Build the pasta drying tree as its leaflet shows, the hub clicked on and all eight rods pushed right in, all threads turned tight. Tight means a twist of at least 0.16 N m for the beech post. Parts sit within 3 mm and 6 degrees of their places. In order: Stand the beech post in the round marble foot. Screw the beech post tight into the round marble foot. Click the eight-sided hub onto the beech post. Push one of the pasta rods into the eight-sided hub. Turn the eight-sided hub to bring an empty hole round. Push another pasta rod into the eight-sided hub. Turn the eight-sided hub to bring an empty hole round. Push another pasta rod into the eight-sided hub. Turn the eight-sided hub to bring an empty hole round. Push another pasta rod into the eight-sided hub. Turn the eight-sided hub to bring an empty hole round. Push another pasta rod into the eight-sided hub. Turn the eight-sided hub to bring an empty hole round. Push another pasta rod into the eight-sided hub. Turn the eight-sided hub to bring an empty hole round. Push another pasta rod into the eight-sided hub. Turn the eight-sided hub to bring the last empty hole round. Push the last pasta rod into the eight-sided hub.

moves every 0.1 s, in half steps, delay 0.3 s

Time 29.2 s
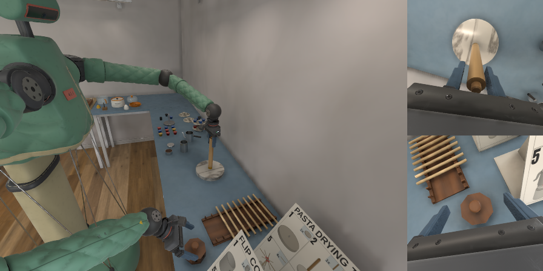C528 R493676358570571511516500401110e385572269 L515646491500600500448500585041e431565584

L496496503500392498500
L498496502502390498500
L496498501500392500500e505518485
L496498501500392500500
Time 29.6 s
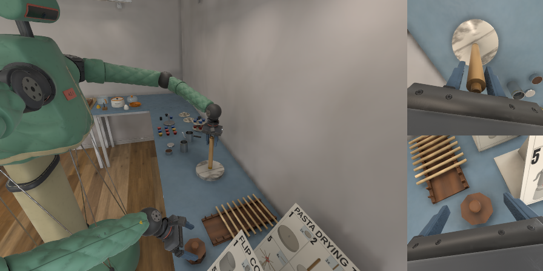C528 R493676358570571511516500401110e385572269 L515646491500600500402500521041e431568584

L498496502500394500500
L498498500500392500500e503520485
L498498500500390498500
L496498503500392498500
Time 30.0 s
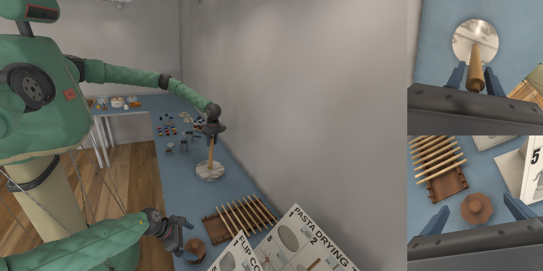C528 R493676358570571511516500401110e385572268 L515646491500600501419501441041e430571584

L496498503500392500500e501524486
L498496502500390500500
L496498501500390500500
L496498501500394498500e501528484
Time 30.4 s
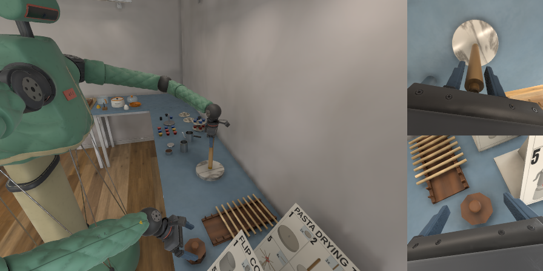C528 R493676358570571511516500401110e385572268 L515646491500600501488501401041e429575583

L498496500500392498500
L496496503500392498500e501522486
L496498503500392500500
L498496500500392500500
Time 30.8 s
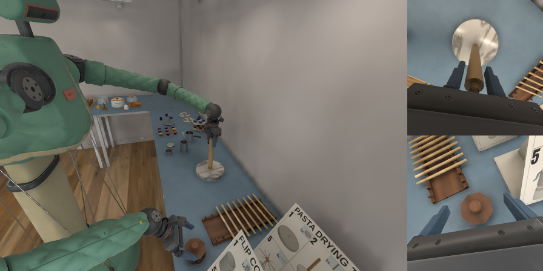C528 R493676358570571511516500401110e385572268 L515646491500600501565501424041e428580583

L496498501500390498500e501528482
L498498502500400498500
L498498502500440500500
L496498501500478500500
